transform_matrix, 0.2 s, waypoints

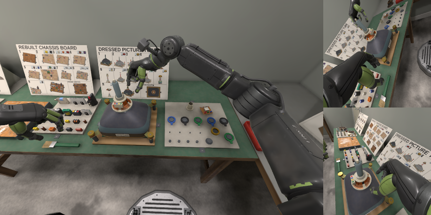R 507 137 214, -33 37 -87, 71 71 3, 28, tips 15 17 124, 15 77 126, 6 43 74, -10 41 65, -21 39 59. L 305 390 169, 1 1 -100, -70 71 0, 41, tips 15 -19 124, 24 -75 125, 7 -75 125, -10 -40 66, -22 -40 59. Base. Head 2 47. Camera 101 6 524, 68 2 -73, 3 -100 0
right matrix: -0.625 0.708 -0.329 0.507 0.605 0.706 0.369 0.137 0.493 0.032 -0.870 0.214; gripper: 0.028; thumb: 0.015 0.017 0.124; index: 0.015 0.077 0.126; middle: 0.006 0.043 0.074; ring: -0.010 0.041 0.065; little: -0.021 0.039 0.059
left matrix: -0.713 -0.701 0.008 0.305 -0.701 0.713 0.006 0.390 -0.011 -0.001 -1.000 0.169; gripper: 0.041; thumb: 0.015 -0.019 0.124; index: 0.024 -0.075 0.125; middle: 0.007 -0.075 0.125; ring: -0.010 -0.040 0.066; little: -0.022 -0.040 0.059
base: 0.000 0.000 0.000
head: 0.031 0.821

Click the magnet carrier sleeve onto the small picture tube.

right matrix: -0.621 0.708 -0.337 0.523 0.606 0.706 0.367 0.089 0.498 0.024 -0.867 0.197; middle: 0.006 0.044 0.074; ring: -0.010 0.040 0.065; little: -0.021 0.039 0.058
left matrix: -0.713 -0.701 0.009 0.305 -0.701 0.713 0.007 0.389 -0.011 -0.001 -1.000 0.169
